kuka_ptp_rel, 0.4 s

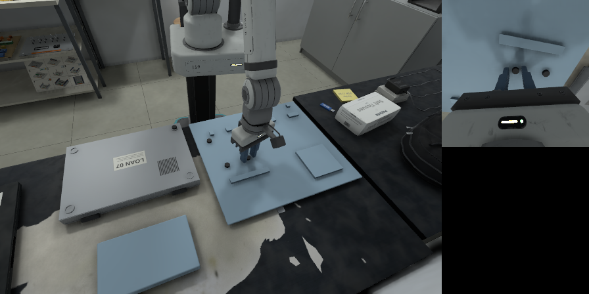R joints -8 44 109 1 27 -18, 562 72 29, 0 1 -100, 43 -90 0, 26. Torso joints 486. Base. Camera 942 -93 536, -64 13 -76, 17 99 3

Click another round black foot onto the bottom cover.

GRIP(7.4)
